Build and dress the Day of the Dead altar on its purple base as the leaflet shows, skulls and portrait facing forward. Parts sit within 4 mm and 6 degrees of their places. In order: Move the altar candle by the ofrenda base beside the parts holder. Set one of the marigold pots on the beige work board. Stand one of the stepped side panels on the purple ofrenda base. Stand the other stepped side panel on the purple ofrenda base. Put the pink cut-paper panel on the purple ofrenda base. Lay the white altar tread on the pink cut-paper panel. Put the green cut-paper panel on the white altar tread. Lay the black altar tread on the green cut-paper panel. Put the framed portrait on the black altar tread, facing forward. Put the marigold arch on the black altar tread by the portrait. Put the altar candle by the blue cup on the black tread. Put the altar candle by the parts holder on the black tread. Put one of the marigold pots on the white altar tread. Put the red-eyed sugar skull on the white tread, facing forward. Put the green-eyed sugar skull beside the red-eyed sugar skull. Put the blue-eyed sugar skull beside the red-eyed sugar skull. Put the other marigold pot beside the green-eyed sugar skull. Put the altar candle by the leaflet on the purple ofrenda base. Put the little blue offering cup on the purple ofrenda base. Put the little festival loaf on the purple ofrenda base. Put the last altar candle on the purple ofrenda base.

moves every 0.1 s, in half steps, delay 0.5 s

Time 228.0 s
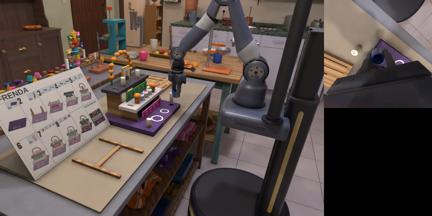C526 R519626546500600501548501412035e566499536

R486514480499496502500
R496508494499498502500
R501504503
hold
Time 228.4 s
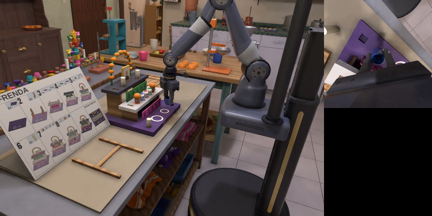C526 R510629531500600500555500417035e559503528

R502500501
hold
hold
hold
